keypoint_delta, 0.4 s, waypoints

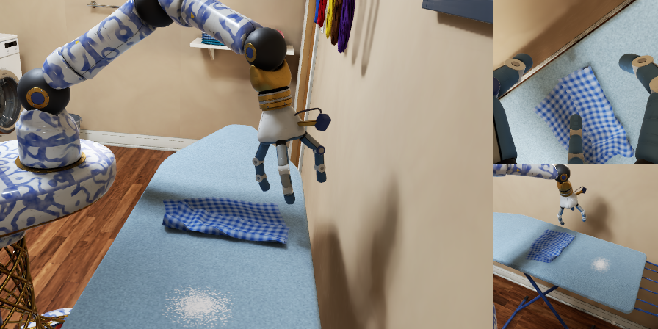R 109 358 757, 27 95 -16, -90 19 -39, 109, tips 0 -62 147, 54 31 147, -54 31 147. Camera 1358, 3 39 92, 100 -7 0

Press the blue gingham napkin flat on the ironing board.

R514568494512492485505495479t500500500i500500500m500500500
